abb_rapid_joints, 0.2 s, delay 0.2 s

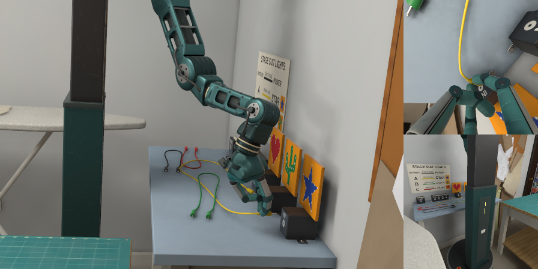R joints 60 27 56 -16 -94 -57, 319 -385 52, 36 -2 -93, 93 -5 36, 19, tips 0 29 104, 11 6 150, -10 6 149. Torso joints 809. Base. Camera -56 -1554 491, 18 96 -21, 98 -17 7
MoveAbsJ [60.0,27.3,56.4,-15.8,-94.1,-56.9], vmax, fine, tool0;
g_MoveTo 19.1;
Set_thumb [0.0,29.4,103.8];
Set_index [10.7,6.2,149.7];
Set_middle [-10.3,5.9,149.4];
Set_torso [809.2];
Set_base [0.0,0.0,0.0];

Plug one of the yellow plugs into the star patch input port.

MoveAbsJ [60.0,27.3,56.4,-15.8,-94.2,-56.9], vmax, fine, tool0;
g_MoveTo 4.1;
Set_index [-4.5,-2.9,138.7];
Set_middle [4.6,-3.0,138.6];
Set_torso [799.7];
